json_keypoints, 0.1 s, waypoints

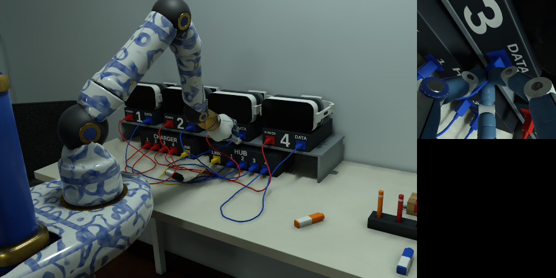R 649 -25 127, 82 0 -58, 29 -86 41, 5, tips 0 -9 147, 9 6 147, -9 6 148. Base. Camera -521 -792 612, 75 57 -33, 58 -81 -6
{"arm": {"points": [551.0, -25.0, 196.2, 645.5, -14.6, 121.9, 652.6, -35.8, 132.0], "thumb": [0.0, -9.5, 147.5], "index": [9.1, 5.5, 147.4], "middle": [-9.1, 5.6, 147.6]}, "base": [0.0, 0.0, 0.000]}

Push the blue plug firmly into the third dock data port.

{"arm": {"points": [550.2, -24.3, 194.4, 646.3, -16.2, 122.4, 652.0, -33.4, 130.8], "thumb": [0.0, 1.5, 142.1], "index": [-4.2, -2.2, 139.5], "middle": [2.9, -1.6, 140.5]}, "base": [0.0, -0.7, 0.000]}
